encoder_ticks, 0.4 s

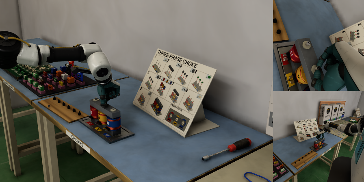R joints 14 59 55 87 -63 -60, 392 -630 102, -1 0 -100, 93 36 -1, 1, tips 18 33 106, 19 55 108, 6 44 74, -10 40 66, -21 39 59. Torso joints 447. Base. Camera -654 -1461 663, 78 51 -35, 54 -84 -1
2204,2715,2678,3041,1332,1370,1,18,33,106,19,55,108,6,44,74,-10,40,66,-21,39,59,447,0,0,2048

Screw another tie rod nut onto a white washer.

2011,2767,2865,2959,1546,1757,0,19,39,103,20,48,104,6,44,69,-10,40,61,-20,39,55,447,0,0,2048
